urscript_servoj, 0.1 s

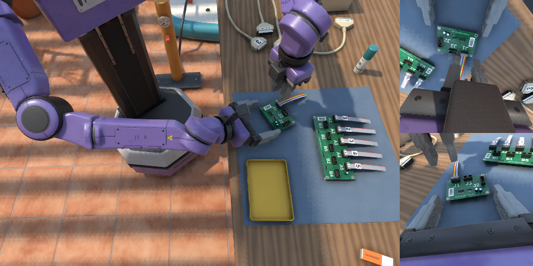R joints 53 15 107 70 99 37 -70, 565 134 833, 17 90 -41, 98 -19 0, 94. L joints 63 38 119 90 24 126 78, 552 199 888, 0 0 -100, -98 18 0, 23. Torso joints 725. Camera 763 -191 1454, -39 24 -89, 62 78 -6
servoj([0.9240, 0.2681, 1.8730, 1.2276, 1.7218, 0.6395, -1.2279]) # right
rq_move(0) # right
servoj([1.1011, 0.6713, 2.0850, 1.5623, 0.4223, 2.2008, 1.3695]) # left
rq_move(193) # left
set_torso([0.725])

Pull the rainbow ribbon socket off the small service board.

servoj([0.9261, 0.1741, 1.8757, 1.1165, 1.7290, 0.6376, -1.2663]) # right
servoj([1.0873, 0.6634, 2.0860, 1.5460, 0.4197, 2.1805, 1.3714]) # left
